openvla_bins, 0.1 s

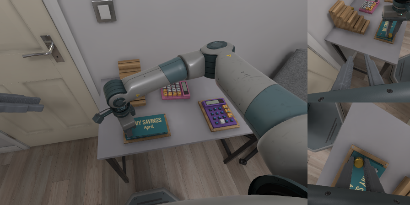R -116 129 669, 0 61 80, -49 -69 53, 25. L -404 6 515, 54 7 84, 64 61 -46, 30. Base. Head -10 53. Camera 659, 0 -61 -80

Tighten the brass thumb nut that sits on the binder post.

128 128 128 128 154 161 0 128 128 128 128 128 128 59 128 128 128 128 128
